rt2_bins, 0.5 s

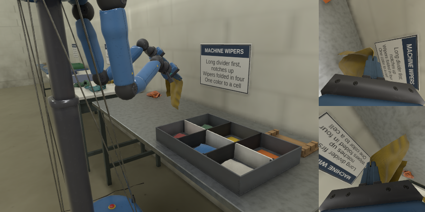R 562 23 263, 83 22 -51, -55 45 -70, 2. L 582 191 342, 82 9 -57, 54 -44 71, 2. Base. Camera -270 -1125 512, 49 82 -29, 85 -52 -5

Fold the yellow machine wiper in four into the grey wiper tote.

0 132 116 152 73 148 152 255 121 131 110 71 150 149 254 128 128 128
